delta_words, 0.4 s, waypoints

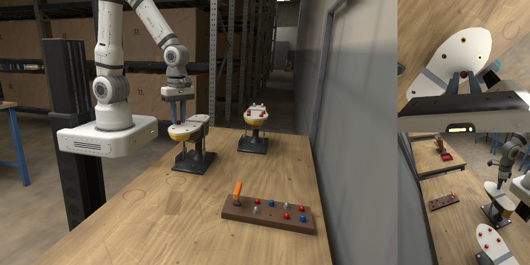R -73 243 922, 1 100 1, -86 1 -51, 22. Camera 442, 0 30 95, 100 0 0

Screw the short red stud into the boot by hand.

R right 0 ccw 4 close 22
